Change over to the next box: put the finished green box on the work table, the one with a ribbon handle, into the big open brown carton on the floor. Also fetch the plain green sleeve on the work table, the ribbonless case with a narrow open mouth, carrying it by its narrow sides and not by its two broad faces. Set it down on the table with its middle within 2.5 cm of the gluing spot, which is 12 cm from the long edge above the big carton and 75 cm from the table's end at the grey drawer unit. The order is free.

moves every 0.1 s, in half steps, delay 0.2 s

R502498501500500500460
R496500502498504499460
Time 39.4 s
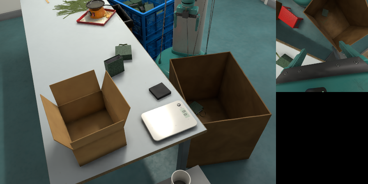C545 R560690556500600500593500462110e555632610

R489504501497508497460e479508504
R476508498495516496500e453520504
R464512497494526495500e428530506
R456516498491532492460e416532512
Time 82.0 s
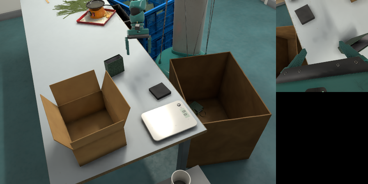C545 R486702520501585447402489482110e516642601

R394490523480518487500
R400494525482518488500
R427500521486514492500
R452498512489510494500
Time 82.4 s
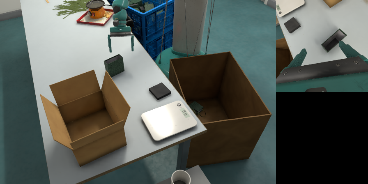C545 R463700524500577436400497496110e499641607

R477496507
hold
hold
hold
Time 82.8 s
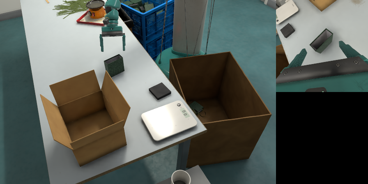C545 R456700526500574432400500501110e494642610

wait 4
R503510490504502501500e504524483
R502524478508502499500e501546470
R504540470507502501500e492562465
R502544466
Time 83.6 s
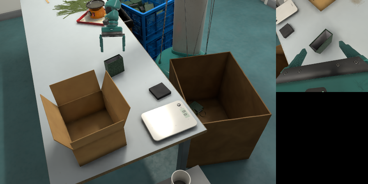C545 R456703523499576435400500502110e494647606

R504546463500500500500
R503542464
R502538466498498499500
R501530470497494500500e471550485
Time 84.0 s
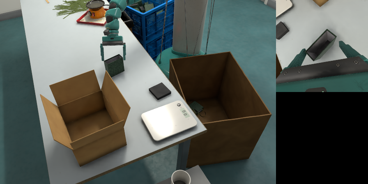C545 R456713516499577436400500502110e490654601

R503518484499486502500
R507504495499478502500
R506494499497478500500
R505496504498482499500
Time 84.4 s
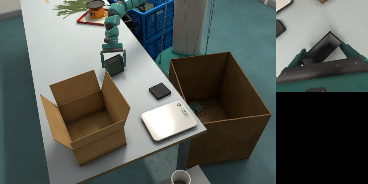C545 R457718511506577436400500491110e484661599

hold
hold
hold
R503496503500498500497
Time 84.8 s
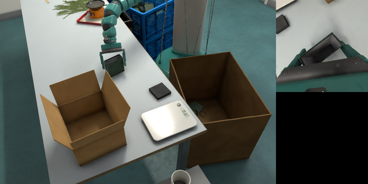C545 R457718511510577437401500485110e479661600

hold
R502496504500500500497
hold
R505498504
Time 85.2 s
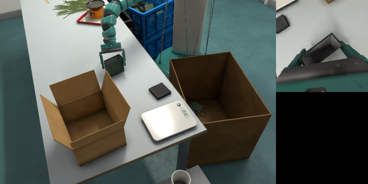C545 R456718511510577437401500484110e478660600

R502498504499500502497
R503498503
R504498501500500500497
R502498501500502500497
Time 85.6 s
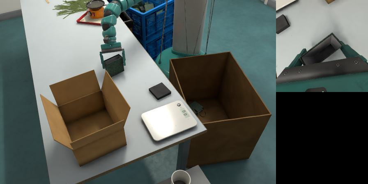C545 R457718511510577436401500484106e479661600

R502498501500506500497e508502496
R503498503500512500497e525504494
R500498503500522500497
R499498502500530500497e546482491
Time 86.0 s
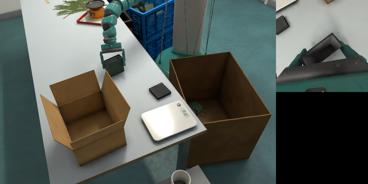C545 R456718511507576436401500489106e481661599

R499498502502536501497
R499498502502540501500
R497498503499538502497
R497498503499534502500e552538493
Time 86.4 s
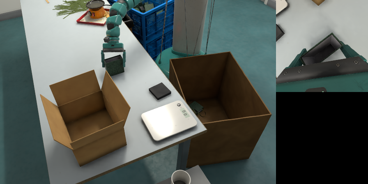C545 R455718511492577436401500513106e491654598

R496498502502528501500
R499498502502522501504
hold
R501496498499504502500
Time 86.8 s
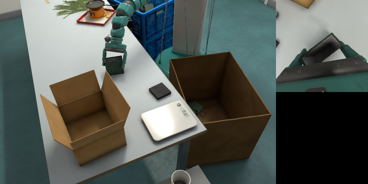C545 R454718512480577440405500532106e499658597

hold
R503494500499500502500
R504494501499494502500
R504496501500488500500
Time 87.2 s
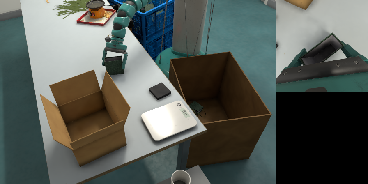C545 R455718512478577440406500534110e500658596

R504496501500480500500
R504498501500472500500
R504498501500468500500
R506498502500464500500
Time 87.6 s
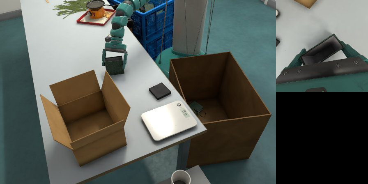C545 R455718511486577437402500520110e495658597

R509498502498466499500
R507498503498468499500
R507500503500476500500
R506498505500484500500
